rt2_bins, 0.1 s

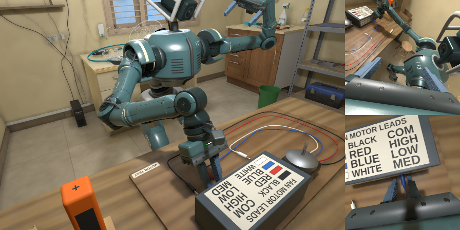R 623 -325 65, 42 0 -91, 0 -100 0, 26. L 243 183 384, -1 -83 -56, -93 -20 31, 110. Base. Camera 867 -602 460, -72 49 -49, 58 81 -4

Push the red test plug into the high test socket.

0 119 132 134 128 128 128 195 128 128 128 128 128 128 0 128 128 128
